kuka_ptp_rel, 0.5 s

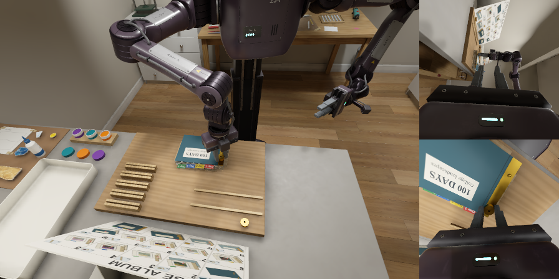R joints 91 42 -108 103 -73 -3 129, 458 -181 68, 0 0 -100, -35 94 0, 24. L joints 25 89 -94 117 39 43 -38, 337 196 132, 48 -88 0, 0 0 100, 24. Torso joints 794. Base. Camera 922 -192 663, -68 -3 -73, 4 100 -8

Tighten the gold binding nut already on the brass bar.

R: PTP_REL {A1 -1.32, A2 0.41, A3 2.27, A4 -0.09, A5 -1.61, A6 -0.64, A7 27.06}
R: GRIP(0.3)
L: PTP_REL {A1 0.10, A2 0.46, A3 0.12, A4 0.50, A5 -0.19, A6 -0.08, A7 0.04}
SET_torso({t1 -2.7})
